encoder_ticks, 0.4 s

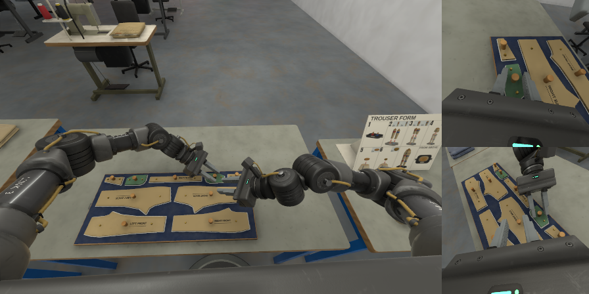R joints 45 39 -72 137 -40 -42 -103, 378 -25 139, 33 74 -58, 91 -40 0, 31. L joints 66 22 -96 77 -42 31 -147, 474 6 40, -33 -76 -56, -92 40 1, 31. Torso joints 820. Base. Camera 126 -4 660, 62 -3 -78, -5 -100 0
2557,2492,1233,3605,1597,1574,873,31,2804,2302,955,2924,1569,2400,379,31,820,0,0,2048

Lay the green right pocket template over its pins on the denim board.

2557,2492,1233,3605,1597,1574,873,31,2835,2329,976,2977,1550,2396,414,31,820,0,0,2048
